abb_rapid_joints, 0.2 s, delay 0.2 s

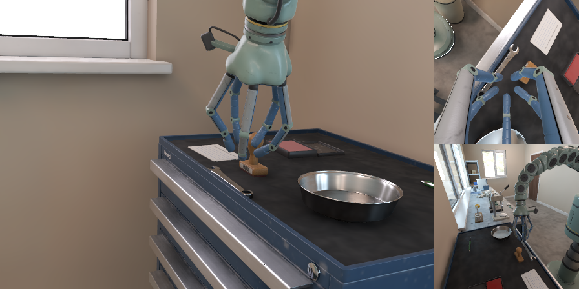R joints 1 22 -26 11 49 21 -4, 422 423 72, -20 35 -91, 88 48 0, 33, tips 0 -23 192, 22 -7 192, 13 18 192, -13 18 191, -21 -7 191. Torso joints 328. Camera 642 -301 250, -34 91 -23, 93 36 4
MoveAbsJ [1.2,21.8,-25.7,11.3,48.7,20.6,-4.2], vmax, fine, tool0;
g_MoveTo 32.8;
Set_thumb [0.0,-23.0,191.5];
Set_index [21.6,-7.0,191.8];
Set_middle [13.1,18.0,191.7];
Set_ring [-13.3,18.3,191.0];
Set_little [-21.4,-6.9,191.3];
Set_torso [328.0];

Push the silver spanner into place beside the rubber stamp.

MoveAbsJ [2.9,15.5,-29.6,15.4,68.3,22.1,-15.7], vmax, fine, tool0;
g_MoveTo 76.9;
Set_thumb [0.0,-44.7,191.6];
Set_index [42.6,-13.7,191.8];
Set_middle [26.5,36.7,191.7];
Set_ring [-26.5,36.8,191.0];
Set_little [-42.9,-13.7,191.3];
